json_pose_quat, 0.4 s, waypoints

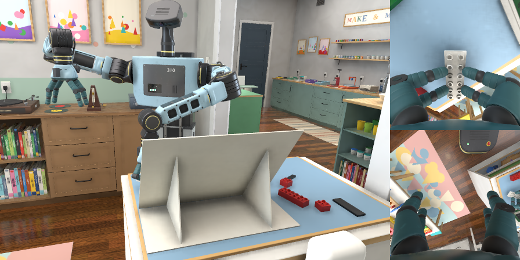R 426 -281 273, 0 0 -100, 0 100 0, 112, tips 19 -66 131, 19 66 131, -19 66 131, -19 -66 131. L 523 71 29, 1 0 -100, 97 -26 1, 20, tips 19 18 108, 19 -18 108, -19 -18 108, -19 18 108. Base. Camera 1323 350 460, -95 -16 -27, -17 98 3
{"right": {"position": [0.426, -0.281, 0.273], "rotation": [0.001, 0.000, -1.000, 0.000], "gripper": 0.112, "thumb": [0.019, -0.066, 0.131], "index": [0.019, 0.066, 0.131], "middle": [-0.019, 0.066, 0.131], "ring": [-0.019, -0.066, 0.131]}, "left": {"position": [0.523, 0.071, 0.029], "rotation": [0.002, 0.793, 0.610, 0.003], "gripper": 0.020, "thumb": [0.019, 0.018, 0.108], "index": [0.019, -0.018, 0.108], "middle": [-0.019, -0.018, 0.108], "ring": [-0.019, 0.018, 0.108]}, "base": [0.000, 0.000, 0.000]}

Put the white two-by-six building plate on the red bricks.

{"left": {"position": [0.502, 0.102, 0.051], "rotation": [0.001, 0.849, 0.529, 0.003], "gripper": 0.005, "thumb": [0.019, 0.015, 0.107], "index": [0.019, -0.013, 0.106], "middle": [-0.019, -0.013, 0.106], "ring": [-0.019, 0.014, 0.106]}}
